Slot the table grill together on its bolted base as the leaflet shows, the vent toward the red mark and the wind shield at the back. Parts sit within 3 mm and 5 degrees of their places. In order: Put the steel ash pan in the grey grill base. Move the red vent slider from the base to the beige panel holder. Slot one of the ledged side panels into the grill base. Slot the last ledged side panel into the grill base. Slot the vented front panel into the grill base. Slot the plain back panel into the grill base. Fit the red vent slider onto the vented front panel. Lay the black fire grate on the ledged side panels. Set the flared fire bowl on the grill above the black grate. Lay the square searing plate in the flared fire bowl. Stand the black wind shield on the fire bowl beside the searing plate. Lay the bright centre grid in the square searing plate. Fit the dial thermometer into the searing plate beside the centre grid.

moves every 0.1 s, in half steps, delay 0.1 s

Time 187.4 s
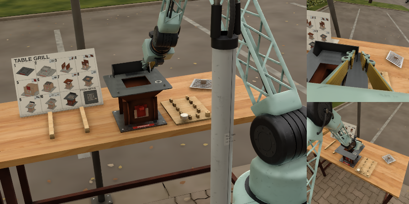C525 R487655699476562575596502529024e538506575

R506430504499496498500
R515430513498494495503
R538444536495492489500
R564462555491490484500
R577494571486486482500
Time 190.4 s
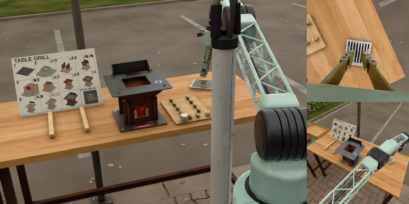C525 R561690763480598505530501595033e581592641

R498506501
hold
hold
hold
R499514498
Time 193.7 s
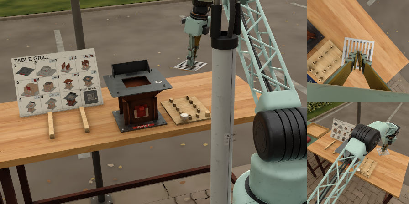C525 R540665741485598513560499580006e567544619

R439424437497526499500
R439426437496524500500
R438428436496524500500
R438430434496526502500
R435432433498526501500
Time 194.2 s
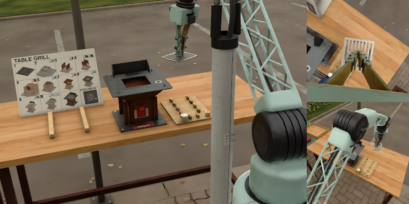C525 R526648726488598515575499566006e558524602

R435432433498526501500
R432436432498524501500
R431440430498524501500
R431444428498522501500
R427448425498522501500
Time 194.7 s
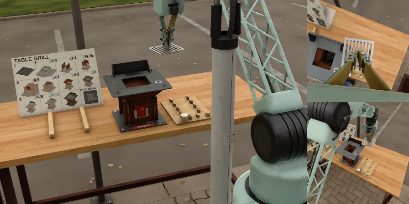C525 R508630707492598519590499544006e550509585

R425454424499520503500
R426464422498518501500
R425478420498512501500
R423496421
R427524425
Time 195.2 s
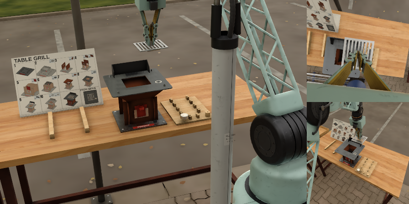C525 R489620687495598521596499528006e542500569

R436550435
R451578450
R466592463
R482592480
R491580489
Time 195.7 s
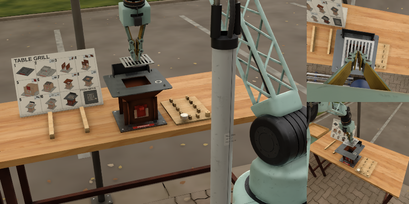C525 R474635672495598521596499528006e534500564

R498558495
R499540498
R500524500
R500514500
R502506499
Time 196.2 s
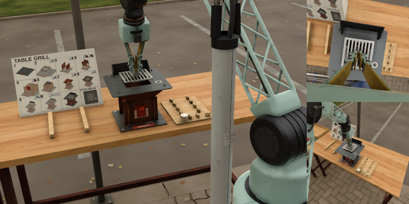C525 R472650670494598520596500528006e530504569

R502504499
hold
R500500500
R500498500
hold
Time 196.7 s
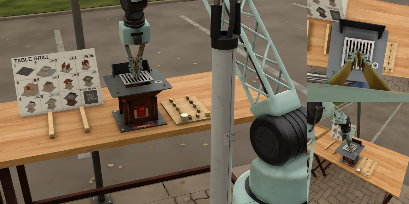C525 R473652670494598520596500528006e530505569

hold
hold
R499504498
R501510497
R501514497
R502512499
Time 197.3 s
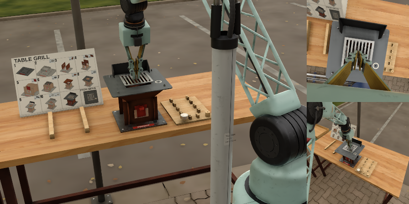C525 R472653670494598520596500528006e529505570

R500512500
R500512500
R500508500
hold
R500504500
hold
R500506500500500500520
hold
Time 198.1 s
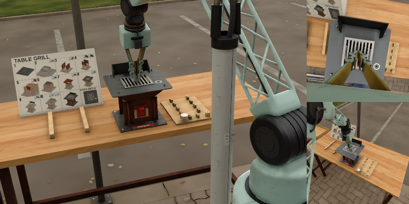C525 R473656670494598520596500528006e529506571

hold
hold
hold
hold
hold
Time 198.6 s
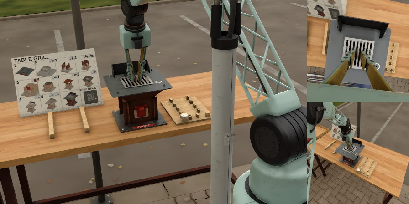C525 R473656670494598520596500528026e529506571

hold
R500482500
R504456498500500500503
R519430494497492499500
R538422492496480495506
R564426487492470492500
R583434480491466491503
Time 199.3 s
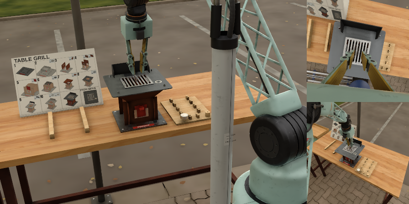C525 R476645669494598519594499534032e534501566

R599450476490464491500
R602468474490462491504
R600490475490462491500
R600510475487462490503
R595534477487462490500
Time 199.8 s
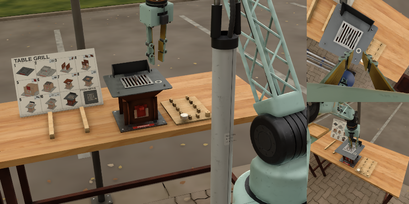C525 R500633663495599511578497562039e548493560

R587556479488462492503
R573578478489462494500
R560594482490464493504
R544606487490468493500
R532612488491474495500
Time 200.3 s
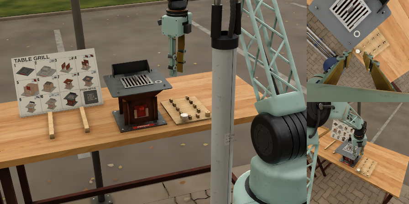C525 R520649657497600501553500585049e554495566

R525614491497484497500
R516612493499494498500
R510604493
R505594498
R503570497
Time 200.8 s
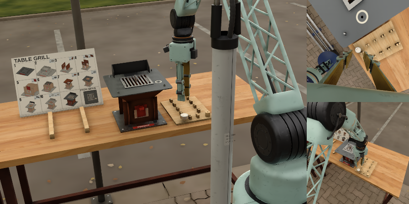C525 R526677655500600496541504591049e551507582

R500544500
R499524498
R500514500
R500508500
R500504500
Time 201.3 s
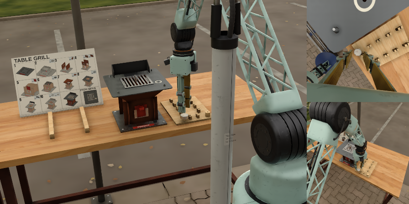C525 R526689655500600497541503591049e549512588

hold
hold
hold
R499518498504500498500
R498536496505500498500
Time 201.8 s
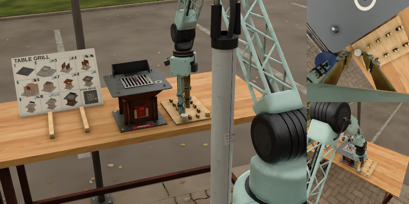C525 R526690655500600497541503591049e549513588

R498546495505500498500
R499538498
R500520500
hold
R500500500
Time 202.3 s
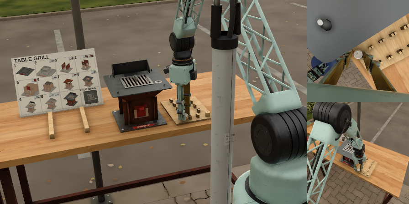C525 R526698654501600500541500591049e546516592

R500500500501500502460
R500502500500500500460
R500500500500500500460
R500500500500500500460
R500500500500500500490
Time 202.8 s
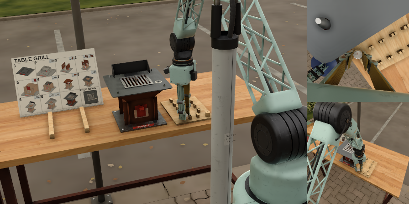C525 R526699654501600500541500591037e546516592

R500500500500500500490
R500500500500500500490
hold
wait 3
R500478500
R500454500500498500500
